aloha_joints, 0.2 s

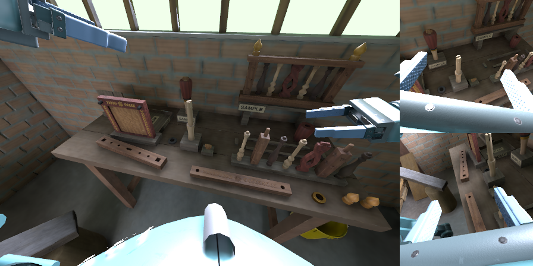R joints 18 57 12 112 -58 82 -39, 401 -254 337, 22 91 -35, 96 -26 -7, 79. L joints 77 61 -15 130 -90 87 23, 386 210 511, 77 -49 -41, -59 -80 -14, 110. Torso joints 384. Base. Camera 112 8 538, 74 7 -67, 9 -100 0
[1.337, 1.071, -0.258, 2.273, -1.569, 1.527, 0.408, 1.00, 0.317, 0.992, 0.205, 1.958, -1.008, 1.429, -0.673, 0.72, 0.384, 0.000, 0.000, 0.000]

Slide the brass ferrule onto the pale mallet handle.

[1.338, 1.071, -0.258, 2.273, -1.569, 1.528, 0.409, 1.00, 0.084, 0.983, 0.374, 2.025, -1.111, 1.371, -0.648, 0.52, 0.384, 0.000, 0.000, 0.000]
